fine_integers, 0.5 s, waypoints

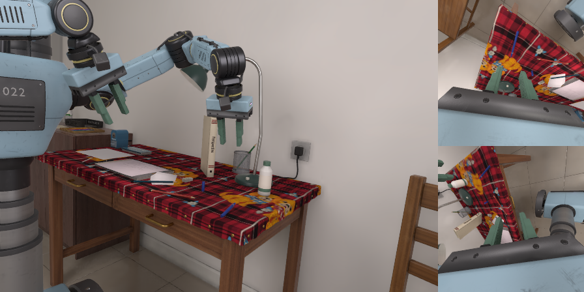R 359 145 279, -10 50 -86, 7 -86 -51, 36. L 474 421 223, -13 31 -94, -92 -39 -1, 36. Camera 981 -156 319, -68 72 -15, 71 70 7
35907,14532,27869,-26045,-1207,1044,3616,47383,42086,22265,-24352,16032,4175,3608

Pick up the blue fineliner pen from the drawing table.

35888,14495,15171,-26053,-1203,1035,3616,47340,42051,9688,-24372,16029,4159,3608
